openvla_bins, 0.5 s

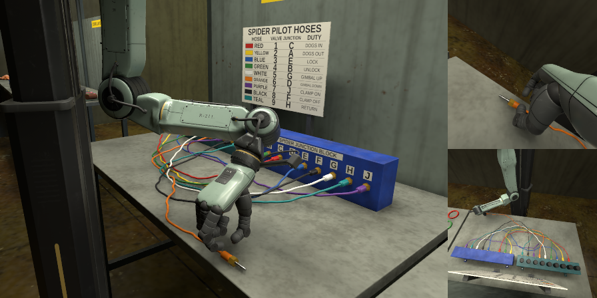R 5 197 677, 1 98 18, -77 12 -63, 11, tips 22 35 128, 24 77 130, 8 53 89, -13 48 80. Base. Camera 415, 0 -96 -29

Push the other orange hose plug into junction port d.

128 150 133 124 129 121 11 128 131 128 128 124 128 128 128 128 128 128 128 128 128 128
